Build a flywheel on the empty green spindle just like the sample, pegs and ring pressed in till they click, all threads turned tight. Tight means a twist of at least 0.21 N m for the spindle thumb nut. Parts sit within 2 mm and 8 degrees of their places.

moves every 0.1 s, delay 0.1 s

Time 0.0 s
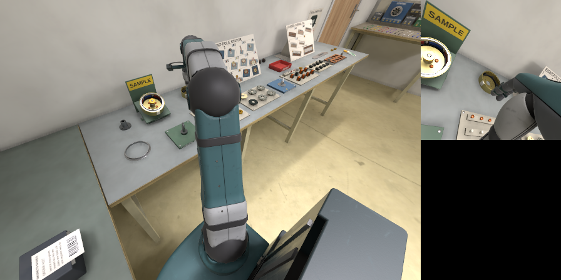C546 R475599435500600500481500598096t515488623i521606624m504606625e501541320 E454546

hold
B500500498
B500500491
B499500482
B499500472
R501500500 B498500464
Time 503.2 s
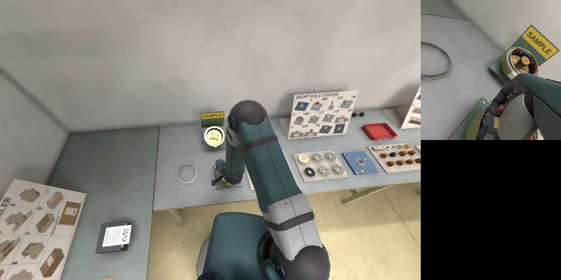C555 R512724352493600501478498597002t518533607i519557608m507545564e524584327 E514555

Rt500500499
Ri500503500
hold
hold
R499498501
R499493501i499502501
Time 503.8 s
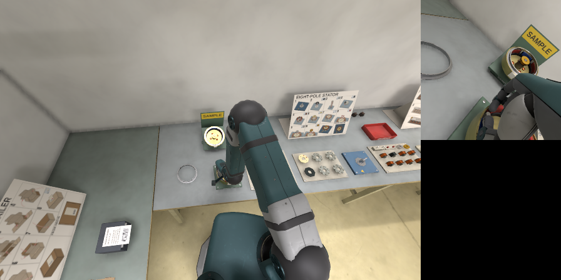C555 R512724352493600501478498597004t518533606i518559607m507545564e524584327 E514555

R499488501
R500491500i500502500m500499504
R501496499t500499501i500501500m500500506
R501499499m499500506
Rm499500506
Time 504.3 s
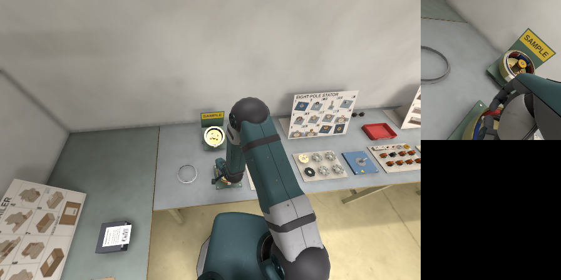C555 R512720352493600501478498597005t518533606i518562608m507544568e525580326 E514555

hold
R500500500m500500503
R501499501t500499500m500500502
R510491503500502500500
R521482505500505500500
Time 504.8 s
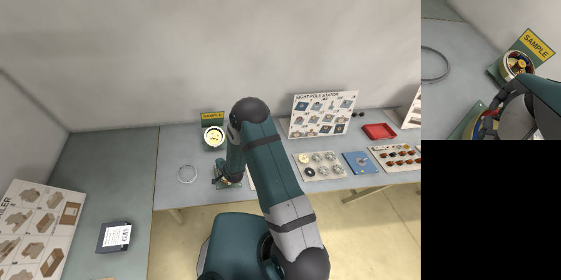C555 R512720352493600501478498597006t518532606i518562608m506544574e526579326 E514555

R535482509500509500500
R545489512500511499500
R550495514500512499500
R552497514499512498500
R553499514499512498500
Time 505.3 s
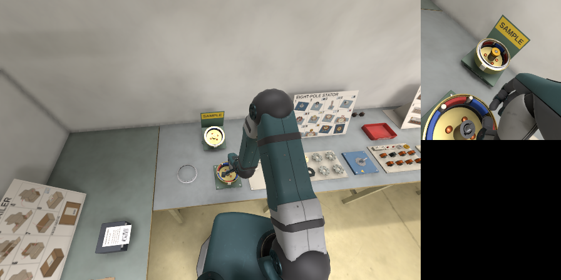C555 R532713357494600502496498600006t518532606i518562608m506543574e542573326 E514555

R554501514500512499500
R554504514500512499500
R553505514500511499500
R553505513499511498500
R553505513499510498500
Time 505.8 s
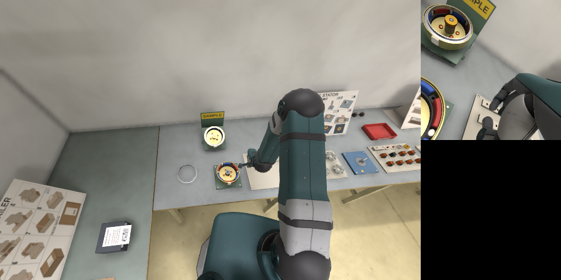C555 R559715365497600502517499599006t518532606i518562608m506543574e560575326 E514555

R553506514500510498500
R553508514500510499500
R552510513500509499500
R552512512499508498500
R551515512499507498500
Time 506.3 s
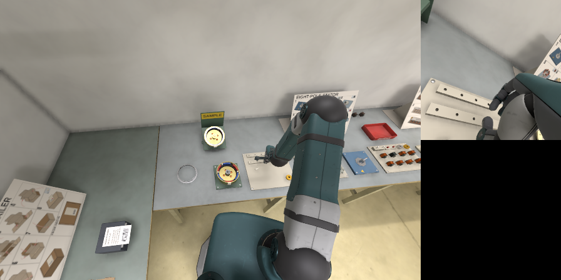C555 R585719372499600501534500594006t518532606i518562608m506543574e575581326 E514555

R547517511500507499500
R535519508500505499500
R522519504500503499500
R511513502
hold
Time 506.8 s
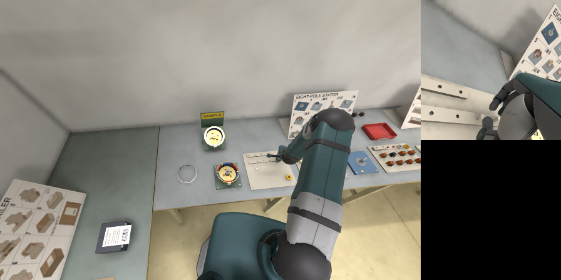C555 R603728377500600500542500591006t518532606i518562608m506543574e584592326 E514555

hold
hold
R500500500
hold
R500501500
R499504502503500499500
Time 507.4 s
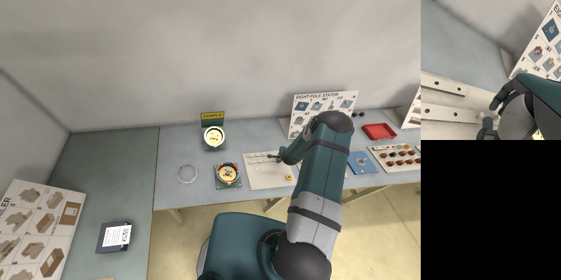C555 R604729377500600500542500591006t518532606i518562608m506543574e584592326 E514555

R498507504505500498500
R498509503505499498500
R499508502
R499506500
R500503500501500500500
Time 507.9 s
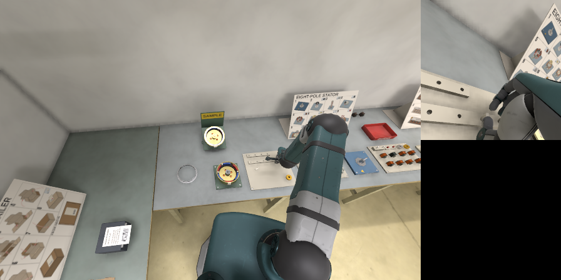C555 R603733378503600506542494591006t518532606i518562608m506543574e584597327 E514555

hold
hold
Rt500505500i501495500
hold
Ri500495500
Ri500495500
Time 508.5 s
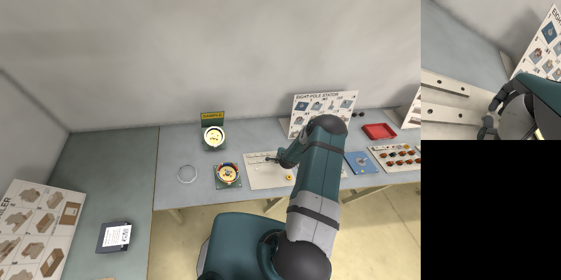C555 R603733379503600507542493591000t518535606i519558608m506543574e584597328 E514555

Rt500501500i500495500
Rt500497499i500499499
Rt500499498i500498498m500500499
Rt501503497i501497497m500500497
Rt501505498i501494497
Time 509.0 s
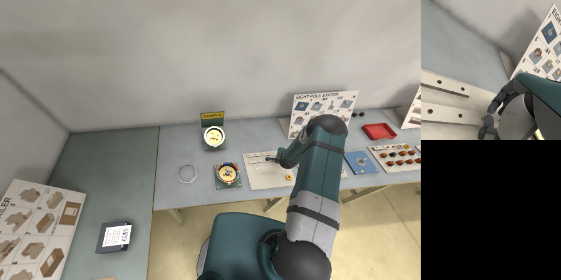C555 R603733379503600506542493591000t518535605i519555607m506543574e584597327 E514555

Rt500503500i500497499m500500497
Rt500503499i501496498m500500497
Rt500504499i501495498m500500497
Rt500505498m500500497
Ri501494497m500500497
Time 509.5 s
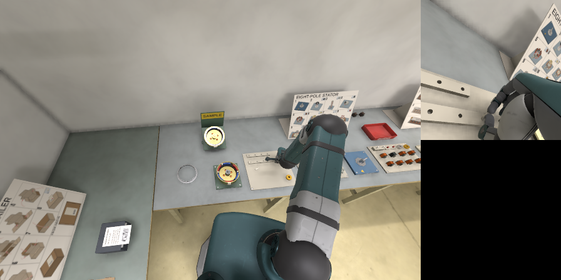C555 R603733379503600507542493591000t518536606i519554608m506544569e584597328 E514555

hold
Rm500500497
R500499500
R500496500
R500494500m500501498
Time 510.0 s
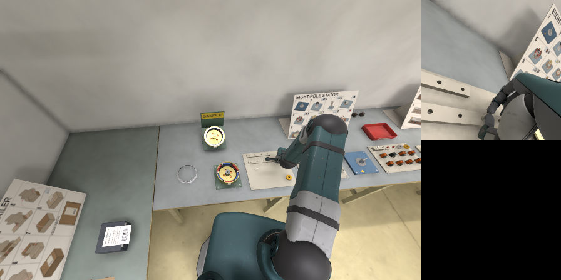C555 R603732379503600506542493591000t518536606i519554608m506544565e584596327 E514555

R500493500
R500493500
R500494500
R500496500
hold
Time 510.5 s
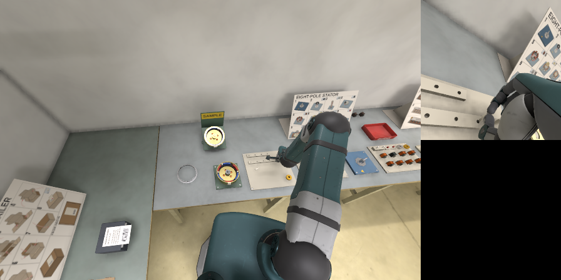C555 R603729379503600507542493591000t518536606i519554608m506545563e584594327 E514555

hold
hold
R495486498500499500500i501496498
R488473495500498500500t501503499
R475471488500496500500i500497498m500500501
R462477482499494500500t501502499m500500502
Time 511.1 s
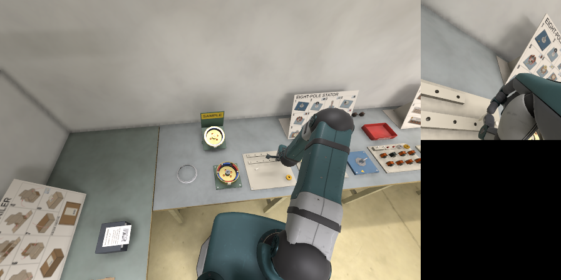C555 R600722377503600507540493591000t518536606i519554608m506545563e580585325 E514555

R454482480499492500500i500498499m500500503
R452486479499492501500m500499503
R451489479499491501500t500501500m500499503
R451491479499490501500
R450493479499489500500m500500502
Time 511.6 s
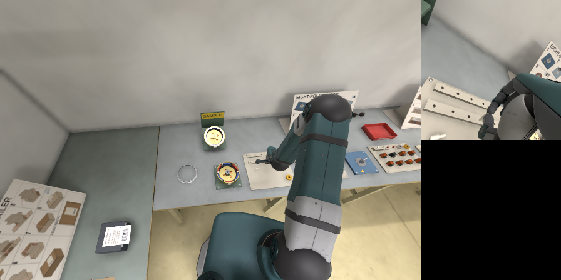C555 R576714366502600506526494596000t518535606i519554608m506544567e568575325 E514555

R450494479499489501500m500500502
R449495478499488501500
R449496478499488501500t500502499
R449497478499487501500
R448499479499486501500m500500501
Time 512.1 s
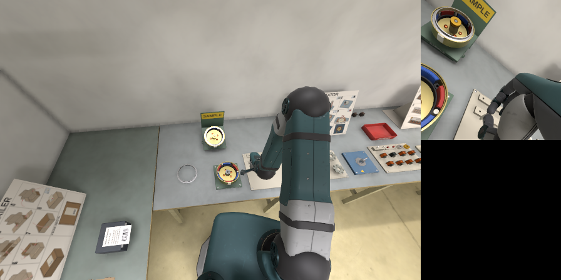C555 R551711354500600505505495600000t518535606i519554608m506543569e551571325 E514555

R448502478499485500500
R449505478500485500500
R450508478500485501500
R454511480499486501500
R468515486499491501500
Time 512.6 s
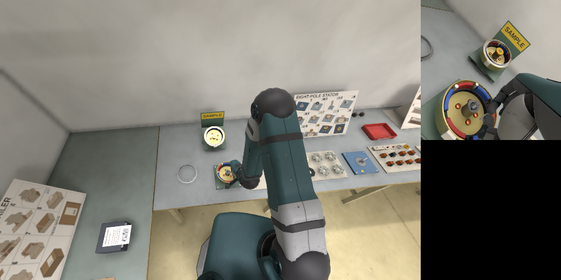C555 R526713343500600504479496598000t518535606i519554608m506543570e532575325 E514555

R483517493500496501500
R494513498500498501500
hold
R498501500
R499500499
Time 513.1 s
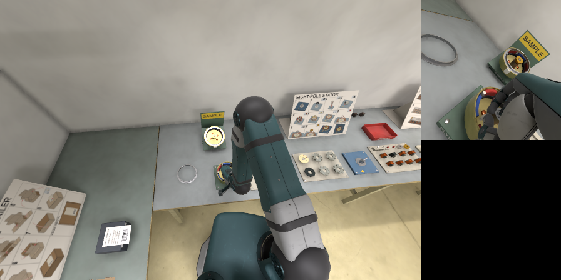C555 R519719340499600504472496596000t518535606i519554608m506543570e527580326 E514555

hold
hold
R500501501495502500500
R501502502490504500500
R501503502490504500500
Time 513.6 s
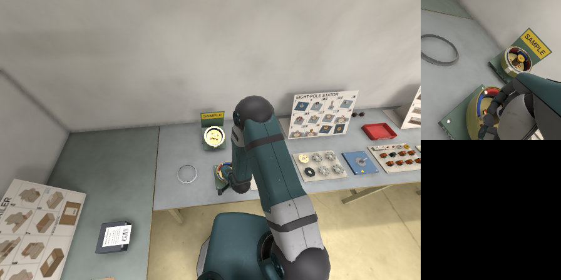C555 R519719340499600497475503597000t518535606i519554608m506543570e528578326 E514555

R501504501492503500500
R500505500
R500506500
hold
hold
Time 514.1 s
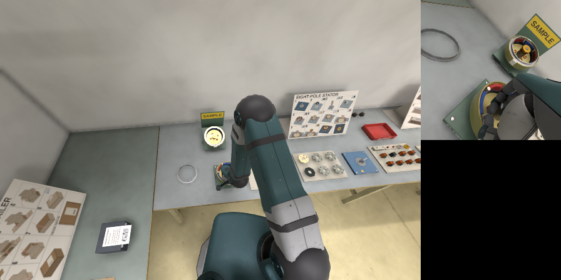C555 R519722340499599490478510597000t518535606i519554608m506543570e528579326 E514555

hold
R500501500
hold
R500502500
R500502500
hold
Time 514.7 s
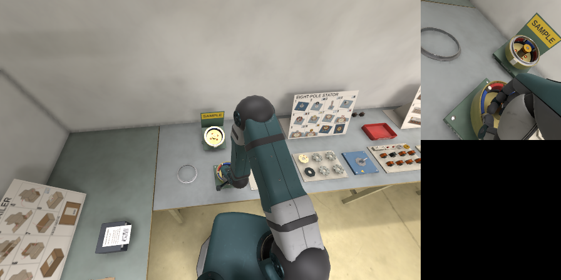C555 R519722340499599490478510597000t518535606i519554608m506543570e528580326 E514555

hold
hold
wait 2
R501501500t500504498i501497499
R501502500t500507497i501495498m500501498
Rm500500497
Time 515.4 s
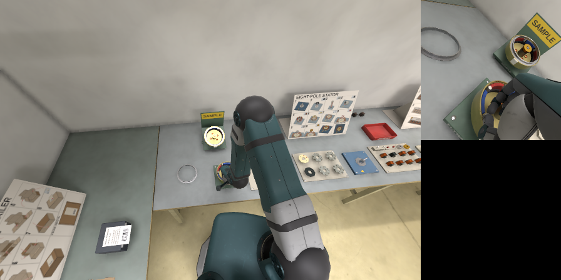C555 R519723340499599490478510597000t518535606i519554608m506543570e528580327 E514555

R500502499
R500503499m500500497
R500504499i501494497m500500497
hold
Rm500501498
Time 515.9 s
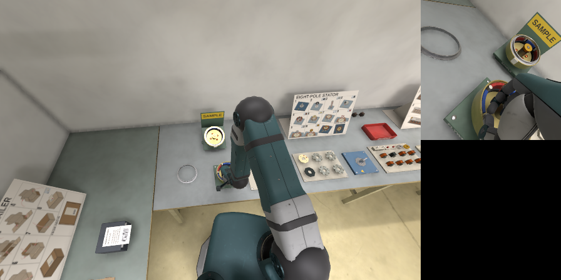C555 R519724340499599490478510597000t518536606i519554608m506544565e528581327 E514555

hold
hold
R501500500
Rt500505497i500496498m500500499
Rt500502499i500499499m500500499
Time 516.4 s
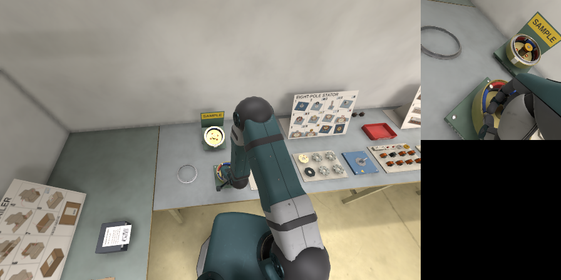C555 R519724340499599490478510597000t517535607i519554608m506545563e528581327 E514555

Rt500499500i500501500m500500501
Rt500496500i500503500m500500501
Rt500494501i500506500
R500499500t500497500i499507500m500499505
Rm500499507
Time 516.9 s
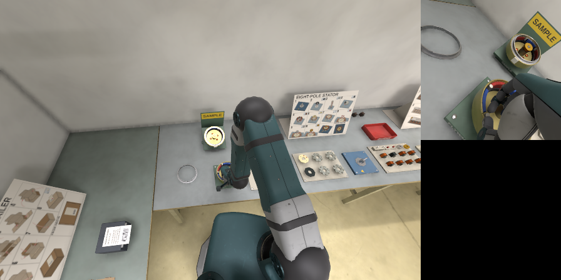C555 R520723340499599490478510597006t517531607i519559608m506544565e528581327 E514555

Rm500499507
Rt500501500m500500506
hold
R500499500
R500494500
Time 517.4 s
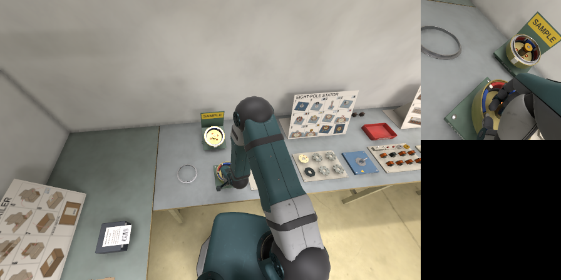C555 R519723340499599490478510597005t517532607i518562608m506544574e528580327 E514555

R500489500
R500491500
R500496500
R500499500
hold
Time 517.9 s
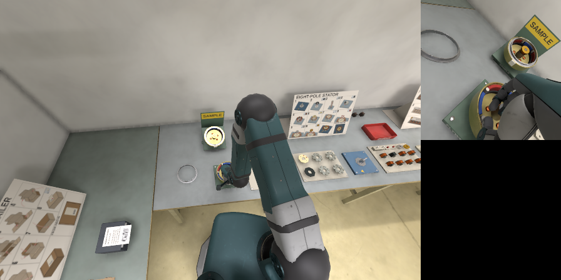C555 R519720340499599490478510597005t517532607i518562608m506544574e528577325 E514555

hold
R511490504500503500500t500499500i499501500
R523481509500507500500
R537482514501511500500
R547488518502513500500
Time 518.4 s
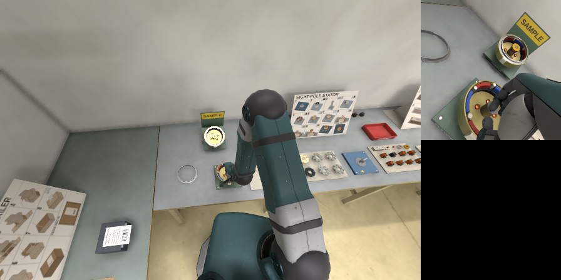C555 R528714344498600491487509599007t517531607i518563608m506544574e536571324 E514555

R552494521502514499500
R554497521501515499500
R555500520501514499500
R555501520502514499500
R555503520502513499500
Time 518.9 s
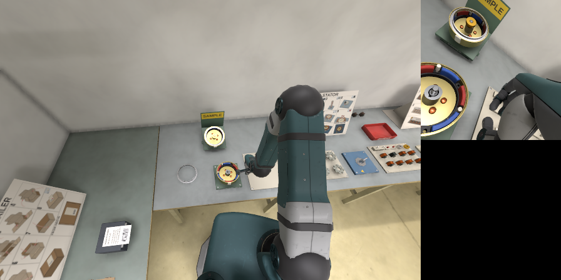C555 R554713354497600494513506599007t517531607i518563608m506544574e556571325 E514555

R555504520502512499500
R554505520501511498500
R554506520501510498500
R554507520502510498500
R553508519502510499500
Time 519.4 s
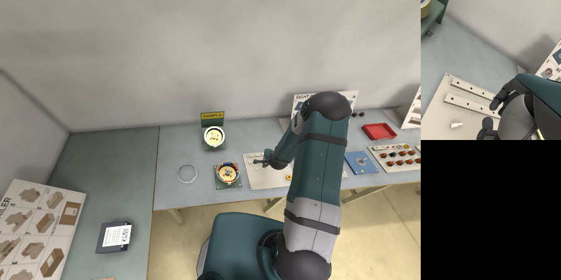C555 R581716365498600497532504595007t517531607i518563608m506544574e572576324 E514555

R553510519501509499500
R552513519501508498500
R551516519502507498500
R548517518502506498500
R536520513501505499500
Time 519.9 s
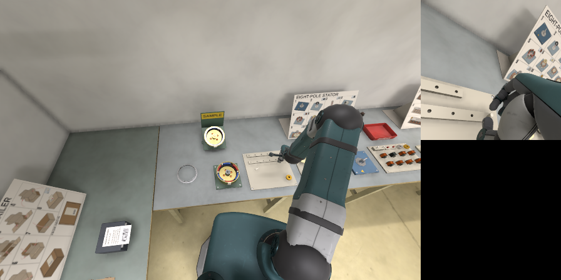C555 R607723376499600499545501589007t517531607i518563608m506544574e585587324 E514555

R523520507501503499500
R511514503
hold
R501501500
hold
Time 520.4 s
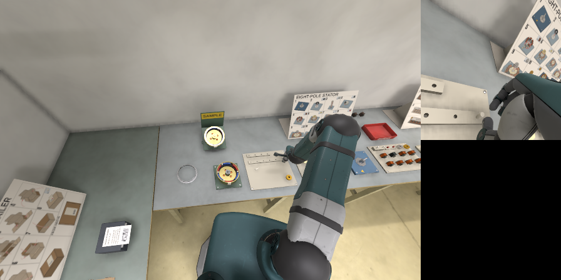C555 R614729378500600500548500588007t517531607i518563608m506544574e589594324 E514555

hold
hold
R499504502503500498500
R498507504505499497500
R498509503504499498500
R499508501503500499500
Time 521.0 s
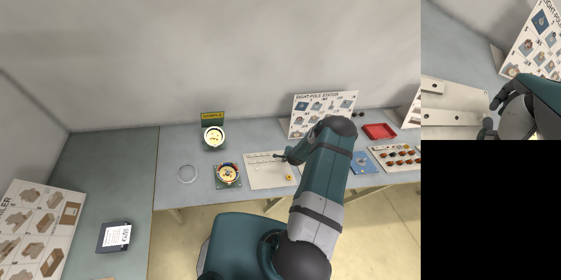C555 R613731379503600505547494588007t517531607i518563608m506544574e589597325 E514555

R499506500
hold
R500501500
Rt501505500i501495500
hold
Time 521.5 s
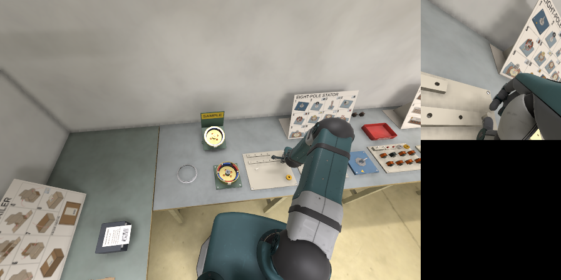C555 R613733379503600506547493588006t517532607i518562608m506544574e589599325 E514555

R500500500t500504500i501495500
Rt500502500i501495500
Ri500495500
Rt500499500i500499500
Rt500499498i500499498
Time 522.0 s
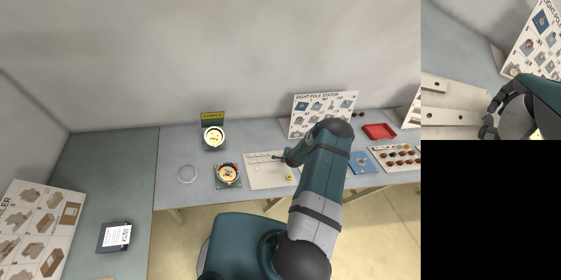C555 R613733380503600506547493588000t518535607i519555609m506544574e589599326 E514555

Rt500502497i500497497m500500498
Rt501504497i501495497m500500497
Ri501496498m500500497
Rt501504499i501496499m500500497
Rt500505498m500500497
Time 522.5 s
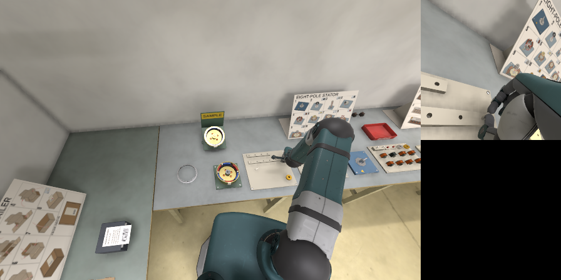C555 R613733380503600506547493588000t518536605i519554607m506544570e589599326 E514555

Ri500495498m500500497
Rt500506498m500500497
hold
Rm500500497
R500499500
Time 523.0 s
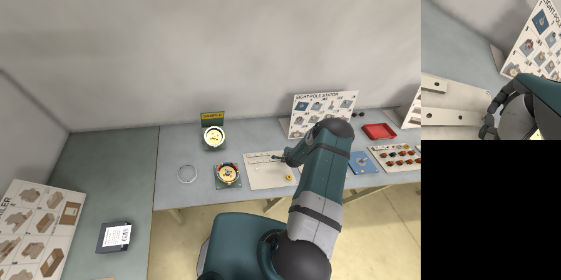C555 R613733380503600506547493588000t518536606i519554608m507544566e589598326 E514555

R500497500i501494497m500500497
R500494500
R500493500
R500493500m500501499
R500493500
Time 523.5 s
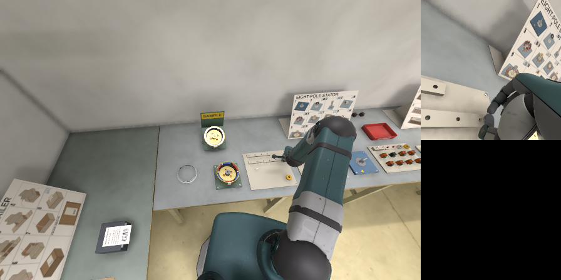C555 R613730380503600506547493588000t518536606i519554608m507544563e588596325 E514555

hold
hold
hold
R494486497500499500500t501504498i501495497
R485474493500498500500t501503499i501496498
